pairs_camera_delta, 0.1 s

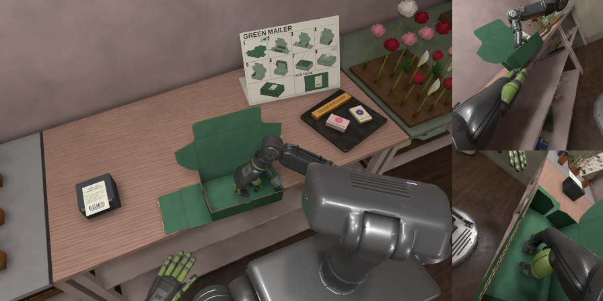R 85 143 1099, 22 55 81, -95 31 5, 19, tips 15 28 124, 23 60 123, 6 63 123, -10 40 66, -22 39 59. L -139 423 965, 23 26 94, -37 91 -17, 28, tips 56 -104 75, 27 -143 96, 5 -150 106, -17 -145 97, -40 -123 85. Base. Camera 1806, -6 -60 -80

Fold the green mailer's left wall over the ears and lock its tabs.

R: position x=+6 y=+6 z=+10 rotation rx=-0.1 ry=+1.1 rz=-0.7 grip=+10 thumb thumb_x=+0 thumb_y=+0 thumb_z=+0 index index_x=+2 index_y=+13 index_z=+4 middle middle_x=+0 middle_y=+7 middle_z=+3 ring ring_x=+0 ring_y=+0 ring_z=+0 little little_x=+0 little_y=+0 little_z=+0 | L: position x=+0 y=-1 z=+0 rotation rx=-0.1 ry=+0.0 rz=+0.0 grip=+1 thumb thumb_x=-1 thumb_y=+0 thumb_z=+0 index index_x=+0 index_y=-1 index_z=+0 middle middle_x=+0 middle_y=-4 middle_z=-5 ring ring_x=+0 ring_y=+0 ring_z=+0 little little_x=+0 little_y=+0 little_z=+0 | base forward=+0 left=+0 turn_left=+0.0
